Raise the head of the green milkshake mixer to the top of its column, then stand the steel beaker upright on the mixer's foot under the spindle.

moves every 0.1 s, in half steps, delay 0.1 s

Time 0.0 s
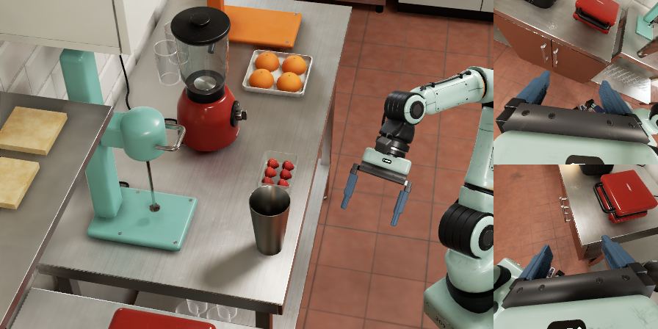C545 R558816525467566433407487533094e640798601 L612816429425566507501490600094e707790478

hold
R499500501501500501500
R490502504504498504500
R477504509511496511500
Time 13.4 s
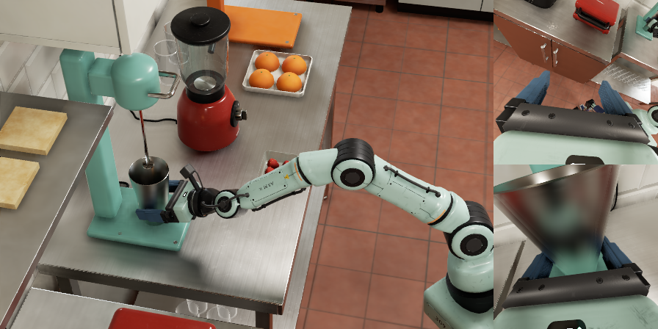C545 R434868586410530533535500594094e553817563 L612816429425566507501490600094e707790478

hold
R501500499
R518500493
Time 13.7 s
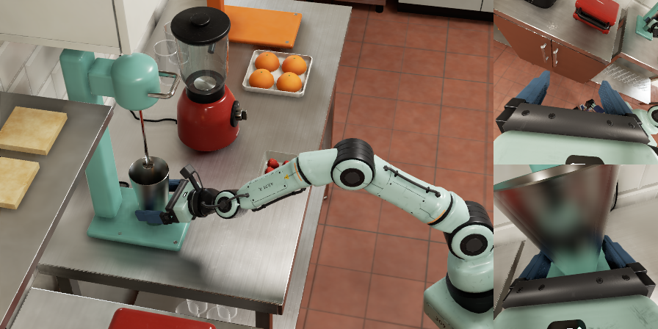C545 R434868586410529533535500594094e553817563 L612816429425566507501490600094e707790478

R539500486
R559496477
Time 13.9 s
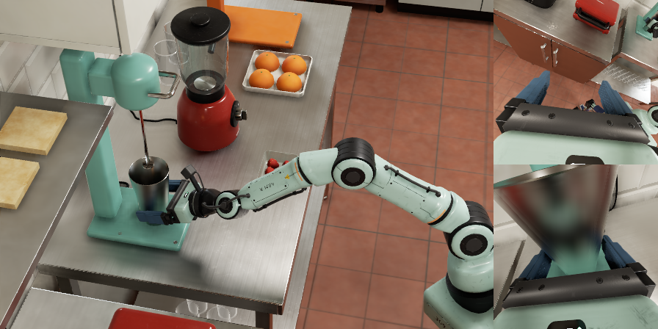C545 R436869585410530533535500594094e554817563 L612816429425566507501490600094e707790478

R571494474
R576486471
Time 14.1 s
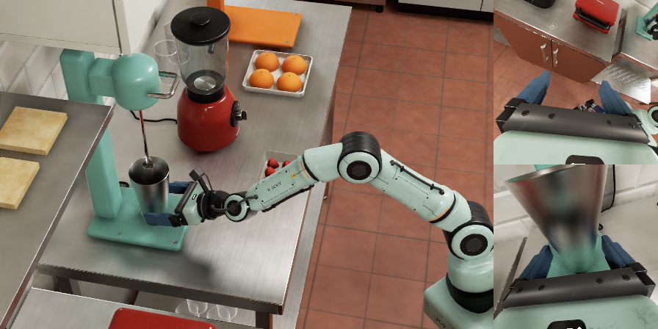C545 R441868583410529533535500594094e557813564 L612816429425566507501490600094e707790478

R580478473
R582464471
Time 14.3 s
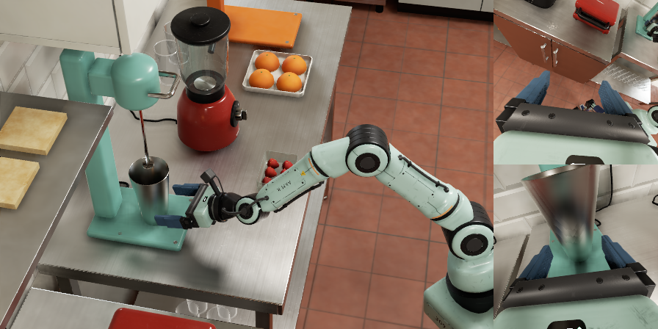C545 R448867581410529533535500594094e560808564 L612816429425566507501490600094e707790478

R579456471
R566458475
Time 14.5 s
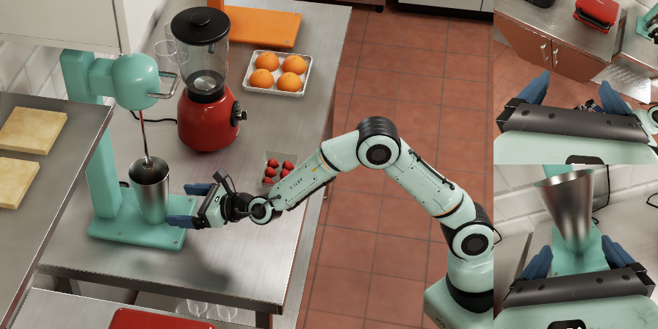C545 R455864578410529533535500594094e566803565 L612816429425566507501490600094e707790478

R549468481
R527482490
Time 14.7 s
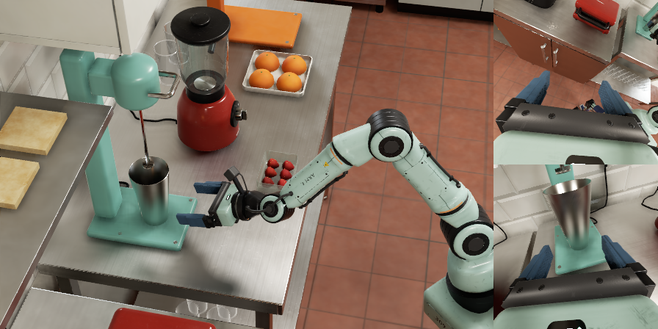C545 R461860576410529533535500594094e571798565 L612816429425566507501490600094e707790478

hold
hold
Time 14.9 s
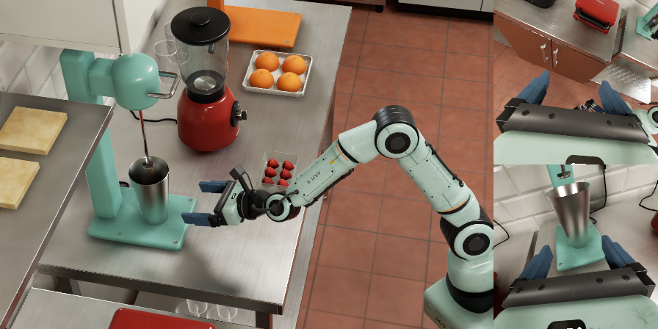C545 R463858575410529533535500594094e574796566 L612816429425566507501490600094e707790478

R500500500
hold
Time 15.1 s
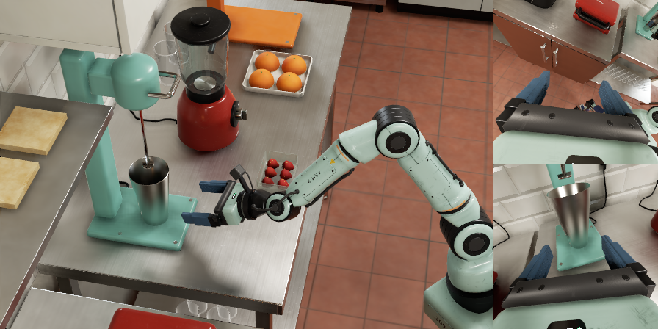C545 R463858575410529533535500594094e574795566 L612816429425566507501490600094e707790478

hold
hold
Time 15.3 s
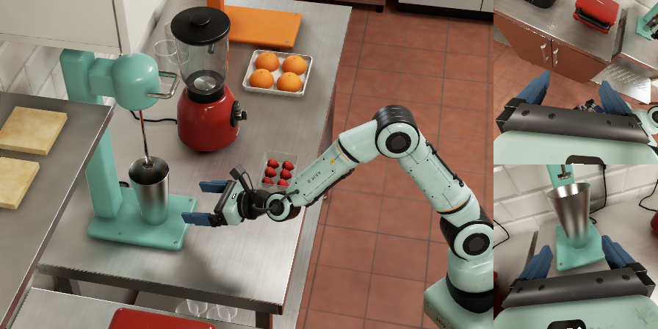C545 R463858575410529533535500594094e574795566 L612816429425566507501490600094e707790478

hold
hold
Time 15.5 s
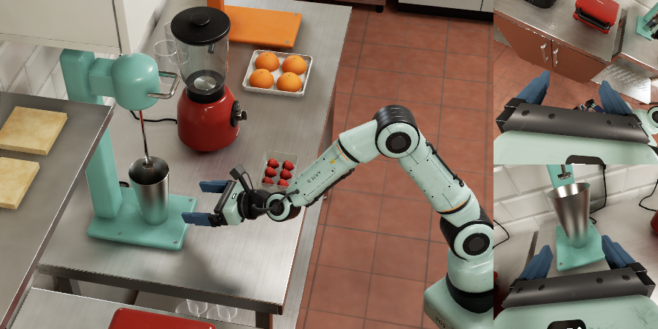C545 R463858575410529533535500594094e574795566 L612816429425566507501490600094e707790478

hold
hold
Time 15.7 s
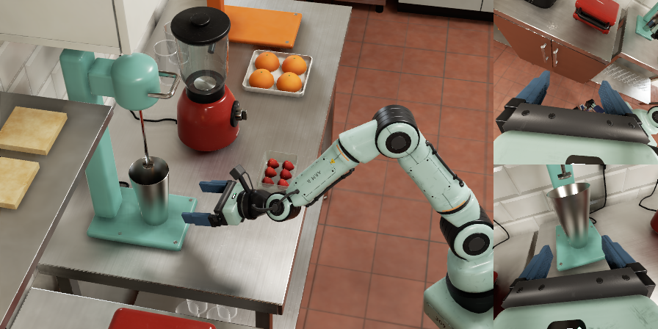C545 R463858575410529533535500594094e574795566 L612816429425566507501490600094e707790478

done
